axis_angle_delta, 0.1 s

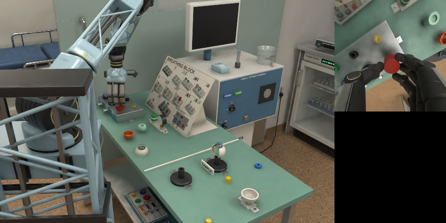R 742 -117 101, -5 0 -100, -99 13 5, 37, tips 0 -28 175, 30 20 176, 0 33 179, -30 17 176. Base. Camera -779 -287 790, 89 -4 -45, -5 -100 0

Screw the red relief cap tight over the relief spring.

position: 0.0 0.0 -0.2; rotation: 0.00 0.00 -1.00 15.0; gripper: 2.2; thumb: 0.0 1.3 -0.3; index: 0.0 -0.3 -0.1; middle: 0.0 -2.2 -0.6; ring: 0.0 0.0 0.0
